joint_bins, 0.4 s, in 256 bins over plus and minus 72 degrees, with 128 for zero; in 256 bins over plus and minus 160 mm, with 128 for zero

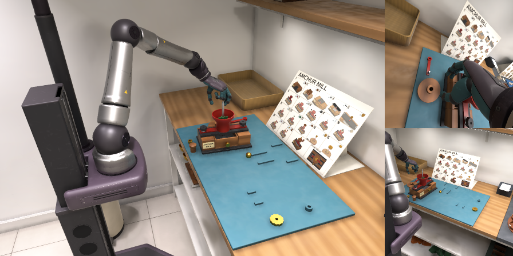R joints -57 35 -23 87 -28 46 80, 547 291 151, 0 -1 -100, 92 -40 1, 46, tips 15 16 124, 24 77 125, 7 77 126, -10 40 66, -21 39 59. Torso joints 687. Base. Camera 113 -861 748, 22 83 -51, 96 -28 -5

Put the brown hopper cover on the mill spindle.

127 137 126 132 126 115 134 122 128 128 128 128 128 128 128 128 128 128 128 128 128 128 128 128 128 128 128
